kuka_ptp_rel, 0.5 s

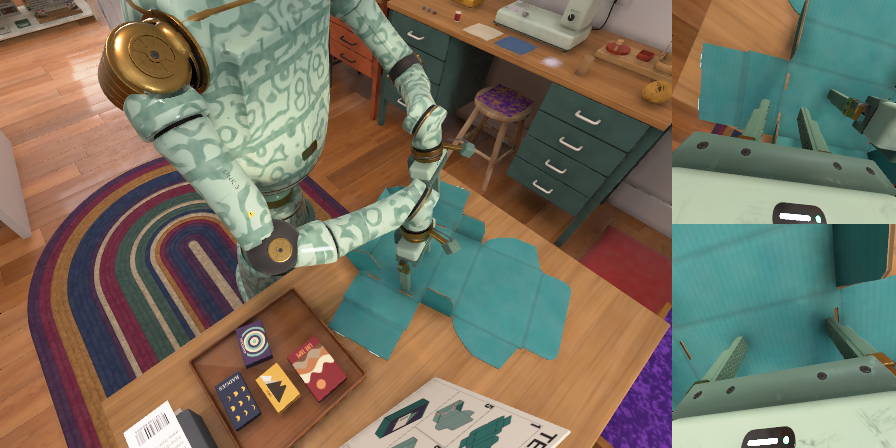R joints 47 12 -70 80 64 -99 92, 461 -42 16, 18 0 -98, 0 -100 0, 110. L joints 38 27 -58 111 68 -118 101, 423 113 92, 29 0 -96, 0 -100 0, 40. Torso joints 391. Base. Camera 523 -515 746, -31 52 -79, 86 51 0

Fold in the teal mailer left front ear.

R: PTP_REL {A1 0.01, A2 -0.02, A3 0.01, A4 -0.09, A5 0.01, A6 0.06, A7 -0.08}
R: GRIP(109.9)
L: PTP_REL {A1 -8.18, A2 3.62, A3 -6.89, A4 3.68, A5 -23.47, A6 13.44, A7 0.03}
L: GRIP(110.0)
